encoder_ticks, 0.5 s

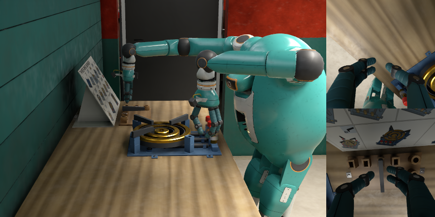R joints 74 65 -58 70 85 -88 122, 560 -391 99, 6 -1 -100, -20 -98 0, 27, tips 0 -22 146, 12 21 146, -12 21 147. L joints 81 88 -67 114 -80 87 -11, 399 331 165, 0 0 -100, 56 -83 0, 21, tips 0 20 145, 12 -18 146, -12 -19 146. Torso joints 482. Base. Camera 815 1586 628, -20 -94 -28, -98 21 0
2886,2786,1384,2848,3011,1048,3437,27,0,-22,146,12,21,146,-12,21,147,2974,3051,1285,3349,1143,3034,1923,21,0,20,145,12,-18,146,-12,-19,146,482,0,0,2048

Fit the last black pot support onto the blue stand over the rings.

2863,2773,1378,2842,2997,1071,3431,18,0,-17,146,12,17,146,-12,16,147,2974,3051,1285,3349,1143,3034,1923,21,0,20,145,12,-18,146,-12,-19,146,482,0,0,2048
